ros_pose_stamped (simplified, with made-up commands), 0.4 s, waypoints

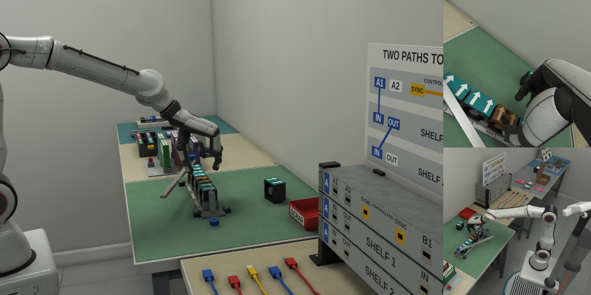R 644 28 114, 4 0 -100, 98 -20 4, 36, tips 21 27 176, 21 106 178, 9 62 105, -14 57 94, -31 55 85. Base. Camera 120 -1239 530, 41 88 -25, 90 -43 -4
pose: {position: {x: 0.6437, y: 0.0280, z: 0.1141}, orientation: {x: 0.776, y: 0.631, z: 0.015, w: 0.014}}
gripper: {position: 0.0360}
thumb: {thumb_x: 0.0208, thumb_y: 0.0268, thumb_z: 0.1762}
index: {index_x: 0.0213, index_y: 0.1062, index_z: 0.1780}
middle: {middle_x: 0.0091, middle_y: 0.0620, middle_z: 0.1051}
ring: {ring_x: -0.0141, ring_y: 0.0570, ring_z: 0.0940}
little: {little_x: -0.0305, little_y: 0.0555, little_z: 0.0846}
base: {forward: 0.0000, left: 0.0000, turn_left: 0.000}

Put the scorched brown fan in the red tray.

pose: {position: {x: 0.6434, y: 0.0277, z: 0.0697}, orientation: {x: 0.776, y: 0.631, z: 0.014, w: 0.014}}
gripper: {position: 0.0359}
thumb: {thumb_x: 0.0210, thumb_y: 0.0273, thumb_z: 0.1762}
index: {index_x: 0.0215, index_y: 0.1057, index_z: 0.1779}
middle: {middle_x: 0.0091, middle_y: 0.0621, middle_z: 0.1053}
little: {little_x: -0.0296, little_y: 0.0555, little_z: 0.0841}
